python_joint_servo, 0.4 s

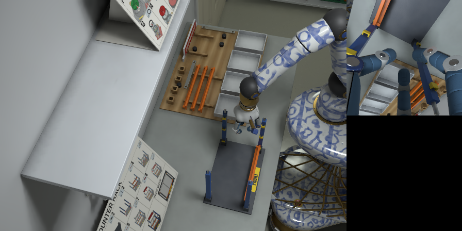R joints -24 12 10 120 -4 47 37, 382 201 243, 4 1 -100, 100 -1 4, 27, tips 0 -21 146, 18 11 146, -19 10 147. Torso joints 577. Base. Camera 287 1074 1684, 21 -50 -84, -96 -28 -8
arm.servo_j([-0.417, 0.204, 0.167, 2.089, -0.070, 0.817, 0.641])
arm.gripper.move(0.027)
arm.move_thumb(0.000, -0.021, 0.146)
arm.move_index(0.018, 0.011, 0.146)
arm.move_middle(-0.019, 0.010, 0.147)
torso.move(0.577)
base.move(0.000, 0.000, 0.000)

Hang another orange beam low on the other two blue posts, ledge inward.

arm.servo_j([-0.240, 0.164, 0.082, 1.973, -0.031, 0.982, 0.348])
arm.gripper.move(0.026)
arm.move_thumb(0.000, -0.022, 0.146)
arm.move_index(0.018, 0.010, 0.146)
arm.move_middle(-0.019, 0.011, 0.148)
base.move(0.000, 0.000, -0.001)
